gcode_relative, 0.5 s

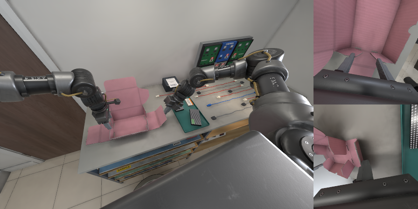R 468 -237 66, 7 53 -85, -11 -84 -53, 0. L 517 96 89, 1 0 -100, -99 14 -1, 64. Base. Camera 117 -32 608, 61 -25 -75, -39 -92 0

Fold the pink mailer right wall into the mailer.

T1 G91 G1 X0.0 Y31.0 Z-13.8 A4.3 B-3.6 C-2.6 S18.0
T2 G91 G1 X0.0 Y0.0 Z0.0 A0.0 B0.0 C0.0 S66.0
